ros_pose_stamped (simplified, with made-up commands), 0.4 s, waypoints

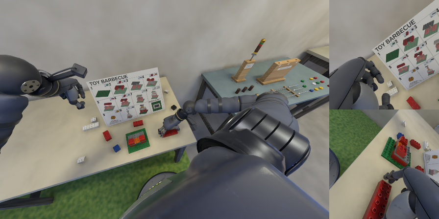R 332 -251 26, -1 0 -100, 35 94 0, 96, tips 15 -12 123, 24 106 124, 6 106 125, -10 40 66, -22 39 60. L 522 40 338, 0 0 -100, -97 26 0, 12, tips 18 -28 106, 17 -66 108, 6 -44 74, -10 -40 66, -22 -39 59. Base. Head -37 53. Camera 110 -44 662, 48 -36 -80, -60 -80 0
right_pose: {position: {x: 0.3319, y: -0.2509, z: 0.0258}, orientation: {x: -0.178, y: -0.984, z: -0.001, w: 0.003}}
right_gripper: {position: 0.0960}
right_thumb: {thumb_x: 0.0148, thumb_y: -0.0121, thumb_z: 0.1229}
right_index: {index_x: 0.0239, index_y: 0.1059, index_z: 0.1242}
right_middle: {middle_x: 0.0058, middle_y: 0.1059, middle_z: 0.1253}
right_ring: {ring_x: -0.0098, ring_y: 0.0399, ring_z: 0.0658}
right_little: {little_x: -0.0215, little_y: 0.0387, little_z: 0.0597}
left_pose: {position: {x: 0.5221, y: 0.0400, z: 0.3384}, orientation: {x: 0.609, y: -0.793, z: 0.000, w: 0.002}}
left_gripper: {position: 0.0117}
left_thumb: {thumb_x: 0.0176, thumb_y: -0.0283, thumb_z: 0.1058}
left_index: {index_x: 0.0173, index_y: -0.0663, index_z: 0.1079}
left_middle: {middle_x: 0.0063, middle_y: -0.0436, middle_z: 0.0737}
left_ring: {ring_x: -0.0096, ring_y: -0.0401, ring_z: 0.0659}
left_little: {little_x: -0.0216, little_y: -0.0390, little_z: 0.0592}
base: {forward: 0.0000, left: 0.0000, turn_left: 0.000}
head: {pan: -0.640, tilt: 0.926}

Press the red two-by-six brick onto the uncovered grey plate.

right_pose: {position: {x: 0.3322, y: -0.2513, z: 0.0213}, orientation: {x: -0.178, y: -0.984, z: 0.000, w: 0.002}}
right_gripper: {position: 0.0934}
right_thumb: {thumb_x: 0.0148, thumb_y: -0.0021, thumb_z: 0.1239}
right_index: {index_x: 0.0239, index_y: 0.1009, index_z: 0.1252}
right_middle: {middle_x: 0.0068, middle_y: 0.1009, middle_z: 0.1253}
right_ring: {ring_x: -0.0098, ring_y: 0.0400, ring_z: 0.0657}
right_little: {little_x: -0.0213, little_y: 0.0387, little_z: 0.0598}
left_pose: {position: {x: 0.5221, y: 0.0401, z: 0.3383}, orientation: {x: 0.609, y: -0.793, z: 0.000, w: 0.002}}
left_gripper: {position: 0.0120}
left_thumb: {thumb_x: 0.0176, thumb_y: -0.0287, thumb_z: 0.1054}
left_index: {index_x: 0.0171, index_y: -0.0662, index_z: 0.1079}
left_middle: {middle_x: 0.0063, middle_y: -0.0437, middle_z: 0.0736}
left_ring: {ring_x: -0.0096, ring_y: -0.0401, ring_z: 0.0658}
left_little: {little_x: -0.0213, little_y: -0.0391, little_z: 0.0590}
head: {pan: -0.638, tilt: 0.925}
